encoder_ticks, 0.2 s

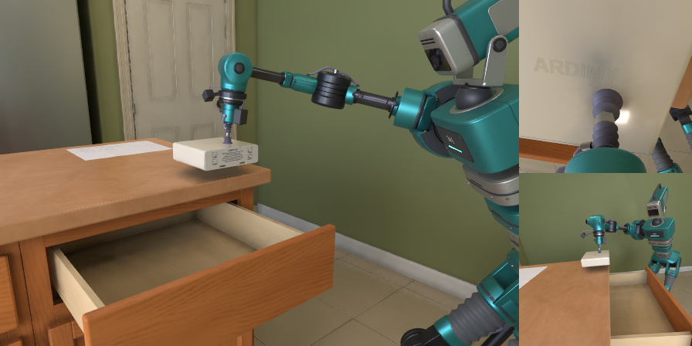R joints 134 17 -90 40 -87 94 48, 621 -113 988, 14 1 -99, -42 -90 -7, 0. Torso joints 345. Camera 455 845 1156, 9 -97 -25, -100 -9 0
3568,2239,1019,2500,1057,3121,2597,0,345

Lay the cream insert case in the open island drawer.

3570,2223,1022,2532,1058,3121,2645,0,345
